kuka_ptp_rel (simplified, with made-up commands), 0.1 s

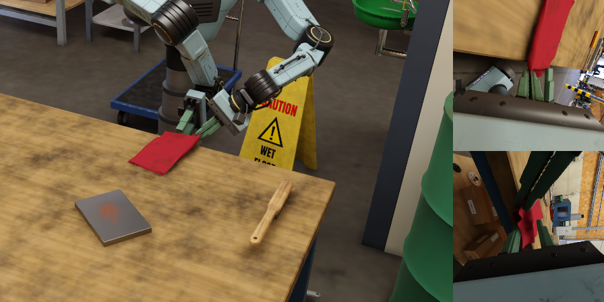R joints 92 -11 -145 109 62 -112 86, 387 -150 8, 69 -67 -27, 19 -19 96, 34. L joints 66 12 -81 75 105 -63 13, 422 -106 20, -28 -63 -72, -52 -53 67, 3. Torso joints 298. Camera 1809 -737 885, -76 39 -51, 41 91 8

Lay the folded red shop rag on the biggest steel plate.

R: PTP_REL {A1 0.33, A2 0.11, A3 0.39, A4 0.81, A5 0.32, A6 -0.44, A7 0.30}
R: GRIP(27.5)
L: GRIP(2.1)
